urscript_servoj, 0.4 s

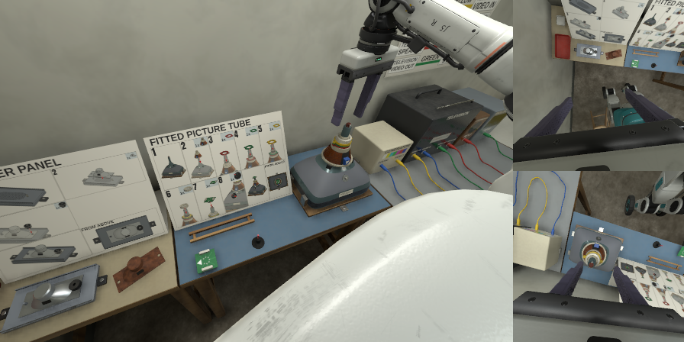R joints 96 82 -79 87 -91 107 11, 400 -545 310, 0 -1 -100, 12 99 -1, 73. L joints 153 42 -113 90 135 -111 48, 363 242 545, 0 0 -100, 0 -100 0, 128. Torso joints 386. Base. Head -36 46. Camera 135 -47 616, 56 -40 -72, -58 -81 0
servoj([1.6770, 1.4336, -1.3800, 1.5115, -1.5813, 1.8631, 0.1988]) # right
rq_move(110) # right
servoj([2.6654, 0.7344, -1.9745, 1.5790, 2.3628, -1.9408, 0.8297]) # left
rq_move(0) # left
set_torso([0.386])
set_base([0.000, 0.000, 0.0000])
set_head([-0.6221, 0.8027])

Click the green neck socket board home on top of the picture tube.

servoj([1.6089, 1.3925, -1.3703, 1.7805, -1.5184, 1.8053, 0.2353]) # right
servoj([2.6650, 0.7352, -1.9746, 1.5801, 2.3624, -1.9403, 0.8299]) # left
set_head([-0.6203, 0.8025])
